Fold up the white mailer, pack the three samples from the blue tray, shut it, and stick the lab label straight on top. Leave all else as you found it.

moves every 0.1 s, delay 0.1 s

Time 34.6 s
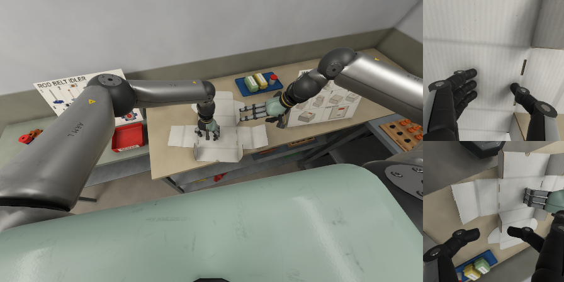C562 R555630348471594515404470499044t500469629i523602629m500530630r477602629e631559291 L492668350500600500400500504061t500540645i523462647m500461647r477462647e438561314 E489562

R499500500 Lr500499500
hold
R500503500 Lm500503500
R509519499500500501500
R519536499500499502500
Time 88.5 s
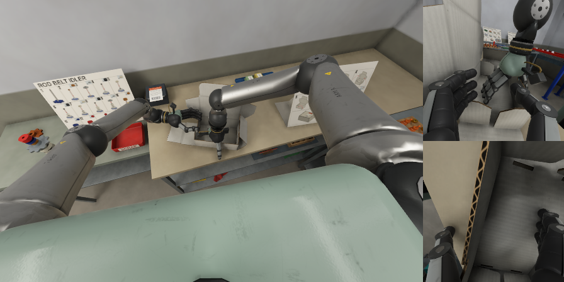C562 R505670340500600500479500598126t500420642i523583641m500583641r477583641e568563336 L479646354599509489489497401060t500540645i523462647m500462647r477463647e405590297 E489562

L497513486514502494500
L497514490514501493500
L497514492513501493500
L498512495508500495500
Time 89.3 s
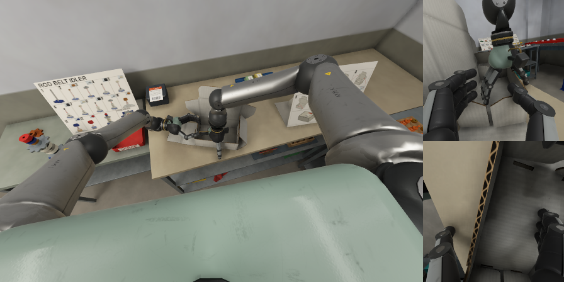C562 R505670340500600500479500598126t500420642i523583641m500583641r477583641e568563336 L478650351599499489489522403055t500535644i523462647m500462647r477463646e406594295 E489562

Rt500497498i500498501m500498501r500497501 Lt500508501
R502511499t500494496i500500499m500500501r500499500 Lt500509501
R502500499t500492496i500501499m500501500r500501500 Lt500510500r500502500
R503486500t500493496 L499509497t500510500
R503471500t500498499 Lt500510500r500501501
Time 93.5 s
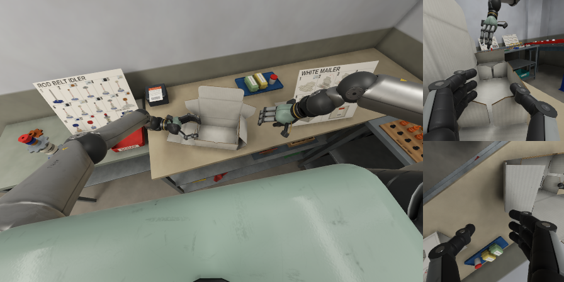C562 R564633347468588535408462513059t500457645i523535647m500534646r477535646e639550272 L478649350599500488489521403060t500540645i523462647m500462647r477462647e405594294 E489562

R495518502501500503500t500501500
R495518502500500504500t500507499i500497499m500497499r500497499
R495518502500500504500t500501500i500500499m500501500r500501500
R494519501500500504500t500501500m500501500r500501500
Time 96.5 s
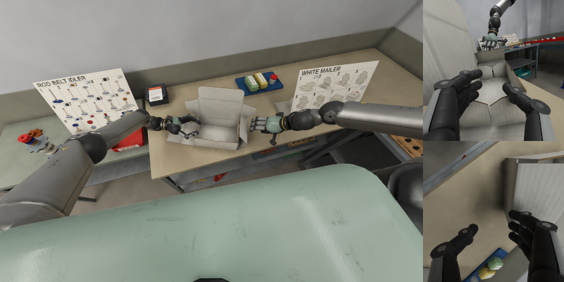C562 R559651350458583537414451511055t500462645i523535646m500535647r477535646e636551280 L478650350599500488489524404037t500526644i523471646m500471646r477466647e405594294 E489562

L498508497t500506501m500498501
R499499499 Lt500506501r500502500
R497499500500500501500 Lm500499500
R486499502501500509500 Lt500506501i500499500m500499500r500501500
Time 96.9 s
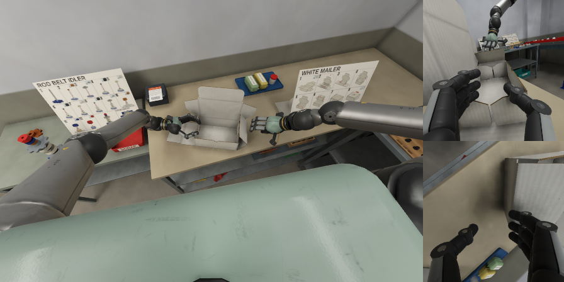C562 R559651350457583537414451511055t500462645i523535646m500535647r477535646e636551280 L478650350599500488489524404042t500528644i523468647m500468647r477466647e405594294 E489562

R473500505502500519500 Lt500508501i500498500m500498500
R467501506503500525500 Li500497500m500497500r500499500
R467502506503500525500e493514514 Lt500509501
R469506505503500518500e490515520 Lt500510501
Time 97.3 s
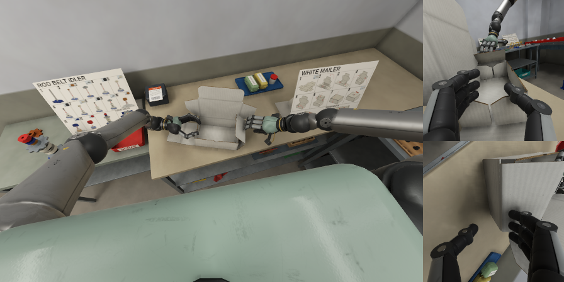C562 R549651352440570539428432510055t500463645i523535646m500535647r477536646e635553283 L478650350599500488489524403044t500529644i523467647m500467647r477465647e405594294 E489562

R472510504502500509500e486514525 Lt500511501
R479511503500500495500i500500501e488506522 Lt500511501r500501500
R487512499498501481500i500500501e489501519 Lt500512501
R491510496497500475500e488496521 Lt500512501
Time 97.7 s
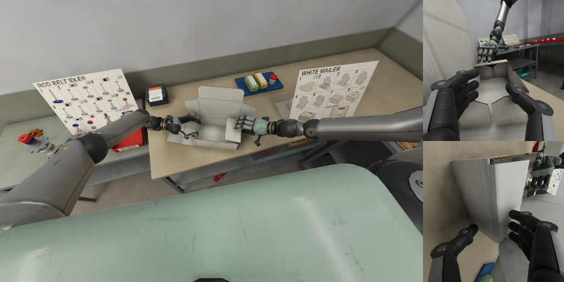C562 R538655354431560540437423508055t500463645i523536646m500535647r477536646e630558292 L478650350599499488489523403049t500532644i523465647m500465647r477465647e406594294 E489562

R492510494497500474500e484494528 Lt500512501
R491510493497500474500i500498500
R492509493497500474500i500497500 Lt500511500
R492508494496499474500
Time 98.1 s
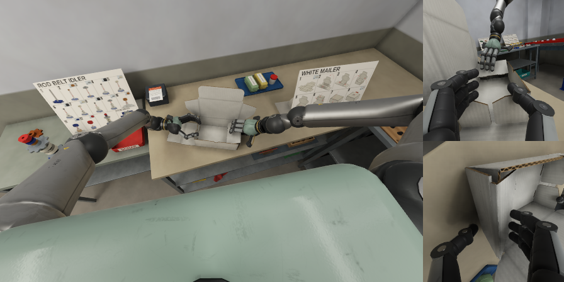C562 R534660352462585536411455511055t500463645i523537647m500535647r477536646e620556308 L478649351599499488489522403052t500535645i523465647m500465647r477465647e406594294 E489562

R493507495494499475500 Lr500501499
R495506498490499477500i500497499 Lt500510500
R498505500486498480500e443491538
R499502500489499487500i500497500e461492524
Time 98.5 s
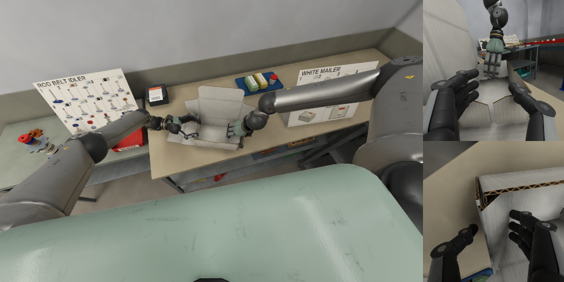C562 R533663350489595528402485512055t500463645i523536647m500535647r477536646e603554322 L479649350599499488489522403054t500537645i523465647m500465647r477466646e406593294 E489562

Ri500498500
hold
Ri500499500 Lr500500501
Lt500508500r500500501
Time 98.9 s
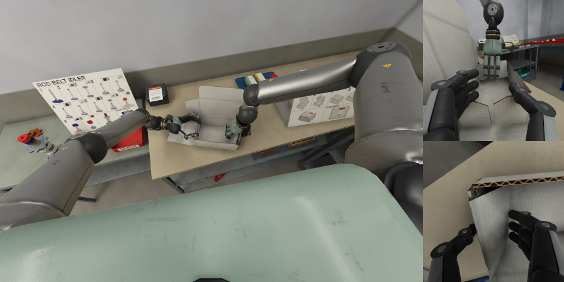C562 R533663350500598518401497513055t500463645i523535647m500535647r477536646e594552328 L479649350599499488489522403054t500537645i523465647m500465647r477466646e406593294 E489562

hold
hold
hold
Ri500499500
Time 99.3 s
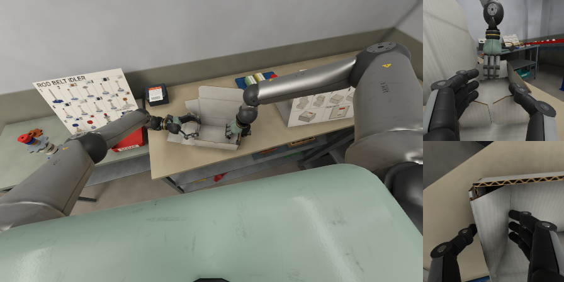C562 R533663350500598518401497513055t500463645i523535647m500535647r477536646e594552328 L479649350599499488489522403054t500537645i523465647m500465647r477465647e406593294 E489562

R501500499 Lt500508500
hold
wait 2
R501501500t500503500i500499500m500497500r500497500 Lt500499500i500503500m500503500r500503500
R502501499t500505500i500499500m500495500r500495500 Lt500497500i500502500m500502500
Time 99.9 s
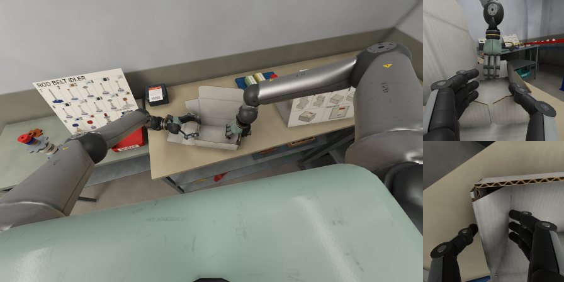C562 R533663350500598518401497512055t500463645i523536647m500535647r477536646e594552328 L479649350599499488489522403054t500537645i523465647m500465647r477465647e406593294 E489562

R503501499i500499500m500495500 Lt500491499i500505499m500505499r500506499
R503501499t500505500i500499500m500499500r500495500 Lt500487497i500508498m500508498r500510498
R504501500t500505500i500499500m500501500r500495500 Lt500492498i500506499m500506499r500509499
R504501500t500505500i500499500r500500501 Lt500497500i500502500m500502500r500507499
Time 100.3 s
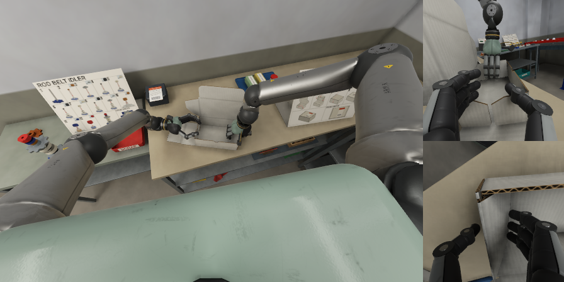C562 R534664349500598518401497512049t500467645i523536647m500533647r477531647e595552328 L479650350599499488489523403041t500529644i523470646m500470646r477465647e406594294 E489562

R504502500t500505500i500499500m500499500r500500499 Lt500502501i500498501m500498501r500505500
R504502499t500505500i500499500m500499500r500499500 Lt500504502
Rt500505500i500499500m500499500 Lt500505501i500497500m500497500r500504499
Rt500505500i500499500r500499500 Lt500505501i500498500m500498500r500504499
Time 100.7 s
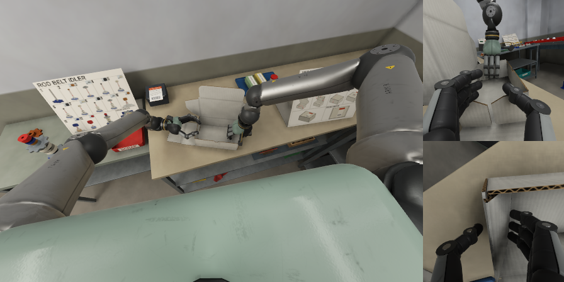C562 R535664349499598518401497512045t500472645i523537647m500535647r477533647e596552327 L479650350599499488489524404037t500526644i523472646m500472646r477465647e406594294 E489562

R502501500t500505500m500499499 Lt500505501r500504500
Rt500505500i500499499 Lt500505501i500499500r500503500
Rt500505501i500499500m500499500r500499500 Lt500506501m500499500
Rt500505500i500499500m500499500
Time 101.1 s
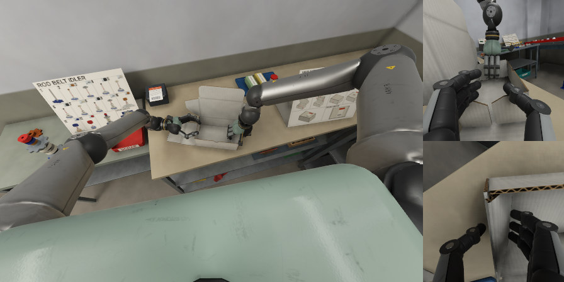C562 R535664349499598518401497512041t500478645i523538647m500536647r477534647e596552327 L479650350599499488489524404039t500527644i523470646m500470646r477465647e406594294 E489562

Rt500505500i500499500m500499500r500499500
Rt500506500i500499500m500499500
Rt500505500
Rt500505500r500499500 Li500499501m500499501
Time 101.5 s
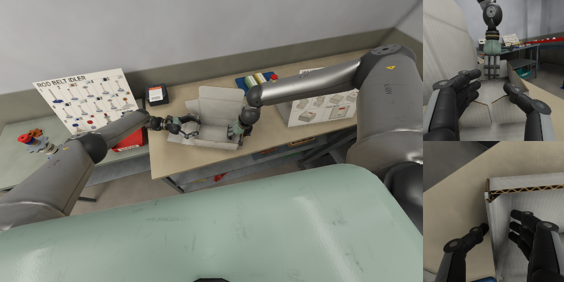C562 R535664349499598518401497512036t500483645i523539647m500537647r477534647e596552327 L479650350599499488489524404040t500527644i523469646m500469646r477465647e406594294 E489562

Rt500505500i500499500m500499500
Rt500505500 Li500499500
Rt500505500 Lt500506501
Rt500507496i500495499m500495499r500495499
